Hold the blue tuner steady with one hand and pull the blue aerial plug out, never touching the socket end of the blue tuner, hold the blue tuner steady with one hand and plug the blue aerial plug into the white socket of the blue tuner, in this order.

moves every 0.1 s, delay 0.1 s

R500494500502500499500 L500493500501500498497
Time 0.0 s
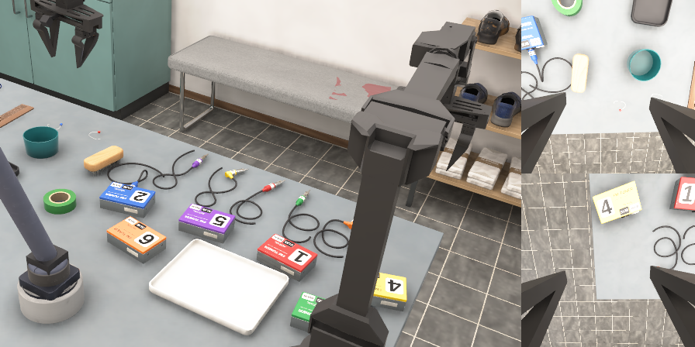C532 R584629468499600498411500546066 L418627537498600499411499546066

R495495502502497500500 L502495500500505498500
R488497505503493502500 L506497500499512497496
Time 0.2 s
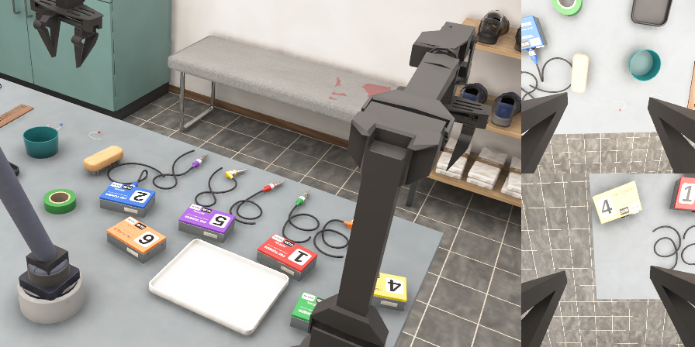C532 R584629468499600498411500546066 L418627537498600499411499546063

R477500508504487505500 L511500499498520496500
R466503511505482507500 L516503500497526495497
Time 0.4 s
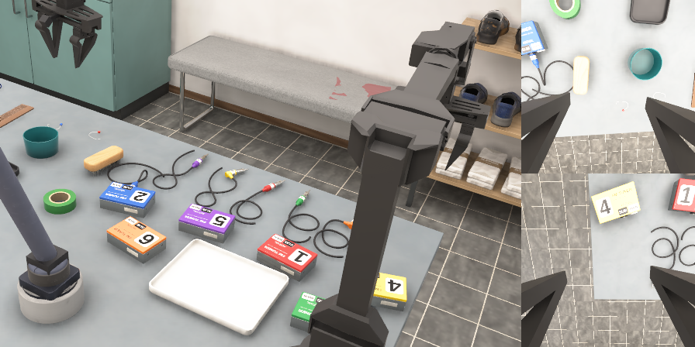C532 R582629468498600499410499543066 L418628536498600498415500553060

R457505514506479508500 L520505500497532494500
R451506517507476509500 L523506500496537494497
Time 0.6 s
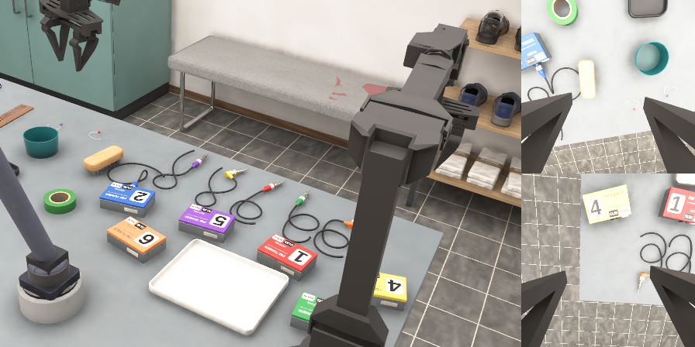C532 R576632471492600500405493531066 L421630536500600495428503569057

R444506519509474510500 L525508500496541493500
R439507519510472511500 L527510499496544492497
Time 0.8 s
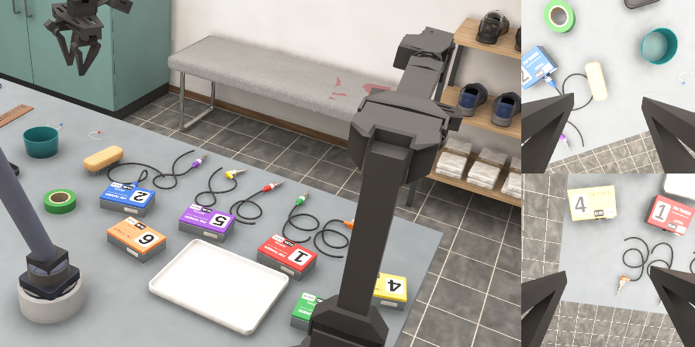C532 R570633473488599501403488521066 L423632536500600493440505580054

R434509521512470511500 L529512499496546490500
R431510522513469512500 L530514498496548489497
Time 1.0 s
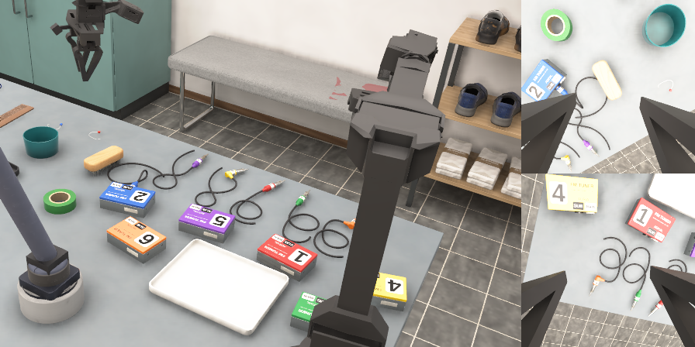C532 R561635476482598503402482506066 L427634535501600490463510592051

R428513524515469512500 L531515497496550488500
R426516525515468513500 L532516496496552487496
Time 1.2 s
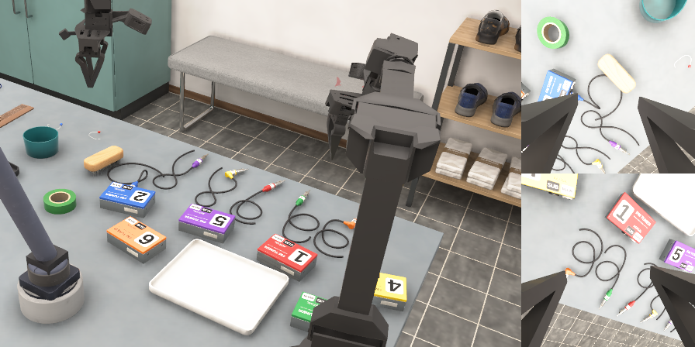C532 R547638480473596507405474482066 L433639535503599486498514599048

R425519525516468512500 L532517495496553486500
R423520525517468512500 L532518494497553485497
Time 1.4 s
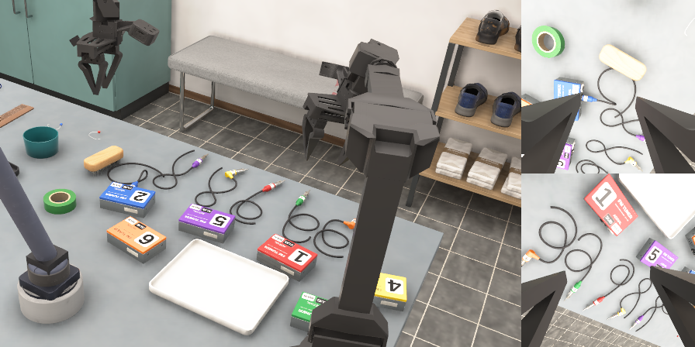C532 R539640483467594508410471468066 L436642534504598483521516596044

R423521525518470512500 L531519493497552484500
R423522524519471512500 L531520491498552483497
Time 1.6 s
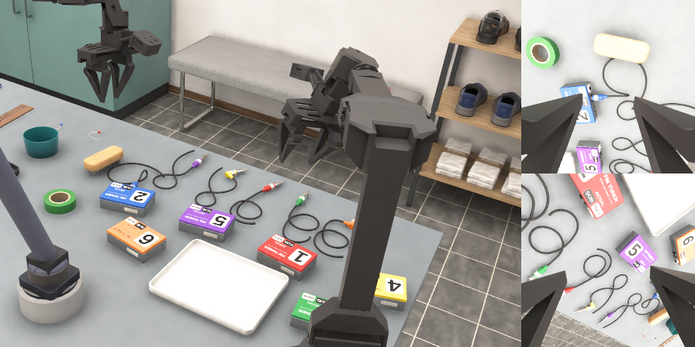C532 R527644487460591510419470450066 L440646534505598479550516585041

R425523524520472511500 L529520490498550482500
R428524523521474510500 L528520490499549482497
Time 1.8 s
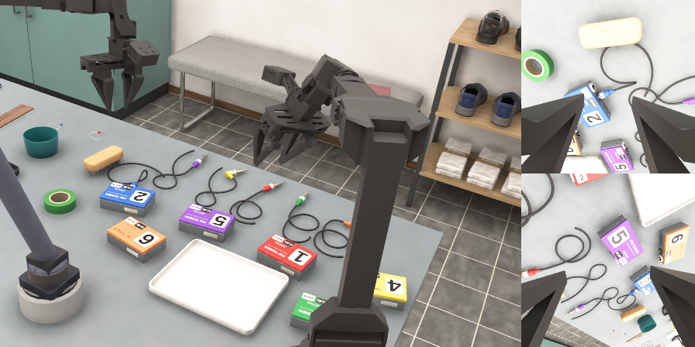C532 R515648491452587512431471434066 L444651533506597475574512566038

R431524522521476510500 L525520491499546482500
R435523520520478509500 L523520491499543483497
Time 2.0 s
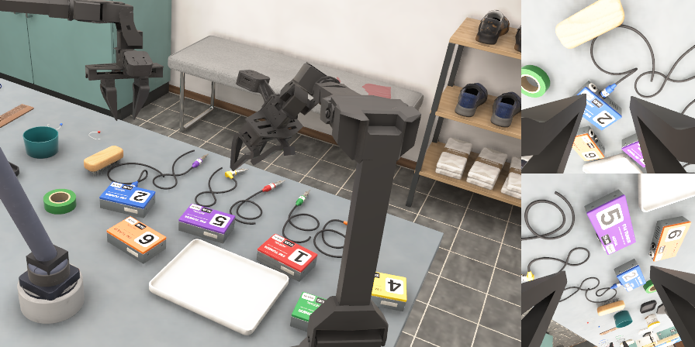C532 R504652495446583514443476421066 L448655531507596472590505543035

R439523519519480509500 L520519491500540483500
R443522518518482508500 L518518490500536484497
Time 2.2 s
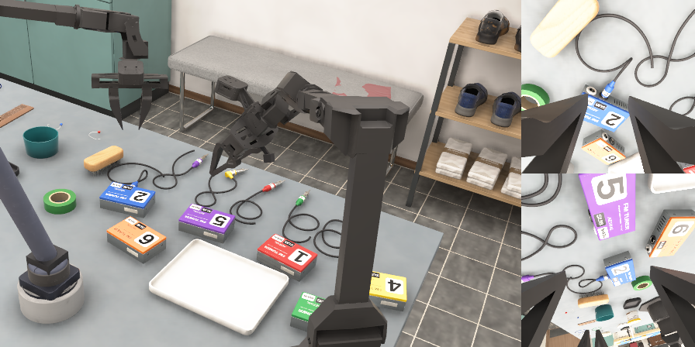C532 R494657497440579515455482412066 L450660530508595469598498519032

R449520517517485507500 L515516490500532485500
R454516517516487506500 L512516489500528487500
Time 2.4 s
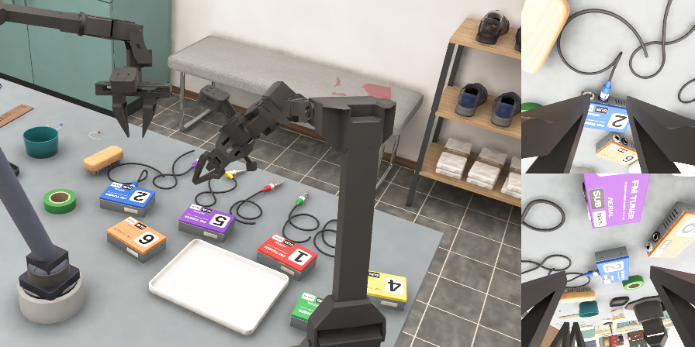C532 R486663499436575515465489407066 L453663529510594468599489499029

R461513515513491505500 L508515490500521490500
R468511513509495504500 L506512492
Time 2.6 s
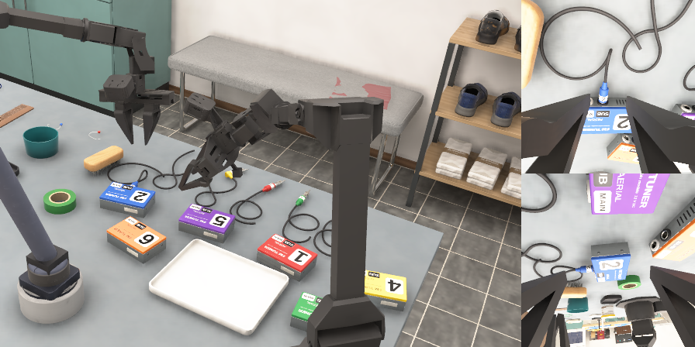C532 R479667501433573515473495404066 L455666528511594466597483484029

R476505511 L505507493500506496500
R485499508
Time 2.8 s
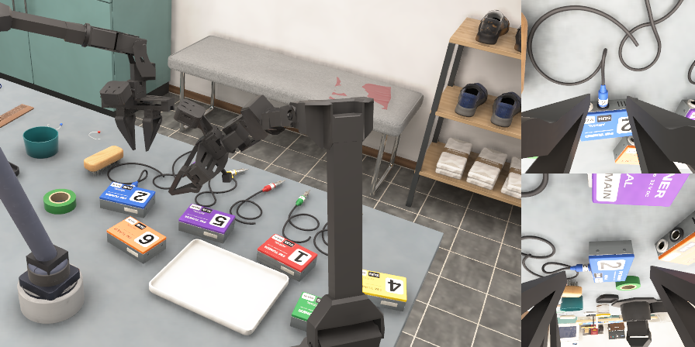C532 R475670502431571516475498403066 L455669527511593466596481478029

R491493507
L502497497
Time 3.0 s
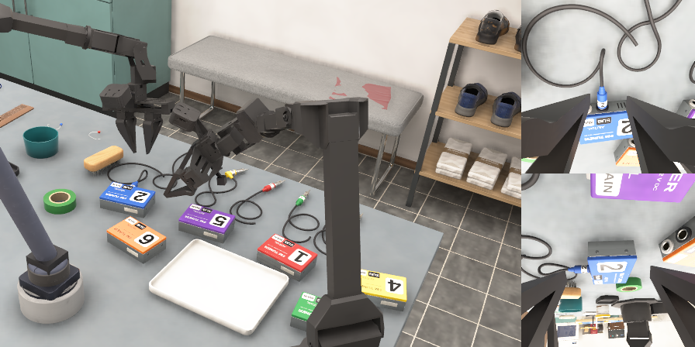C532 R473672502431571516475498403066 L456670526511593466595480477029

hold
R492491505503500502500 L500494495500500497500
